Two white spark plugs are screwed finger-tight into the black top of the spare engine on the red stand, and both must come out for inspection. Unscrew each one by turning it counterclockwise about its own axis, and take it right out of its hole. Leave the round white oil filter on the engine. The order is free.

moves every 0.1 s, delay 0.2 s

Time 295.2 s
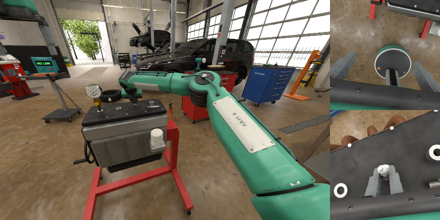C529 R450577418489582557598500519016e537529340 L400504338500600499594501533110e401485251

R504495496500459500500e521524510
R504495496500459499500e510526508 L501498497
R505495497500460499500e499527506
R504496498500461500500e486525504
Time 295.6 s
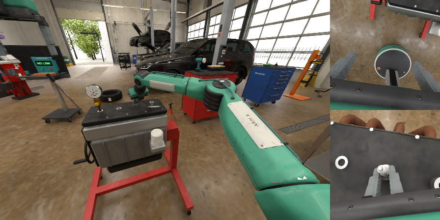C529 R450577418459582540571500571016e551537345 L401504338500600500594501533110e401485251

R504496499500462500500
R503497499501468501500
R503498499501476501500 L502499498
R503499499501485501500
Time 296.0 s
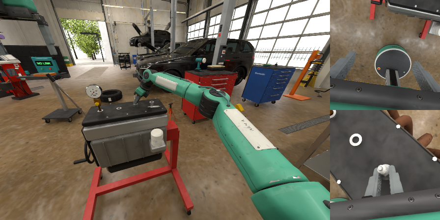C529 R450577418445582511520501598016e546547347 L400504338500600500594501533110e401485251

R503499499500492501500
L502499499
R503499499500499500500
hold
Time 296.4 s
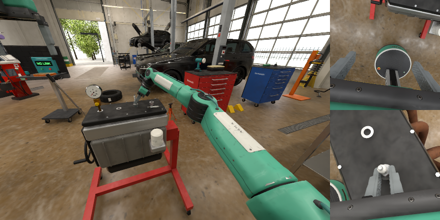C529 R450577418443582497495500600016e536549346 L400504338500600500594501533110e401485251

hold
R504499499500503500521
R504498500500506500500
R505497500500516500500
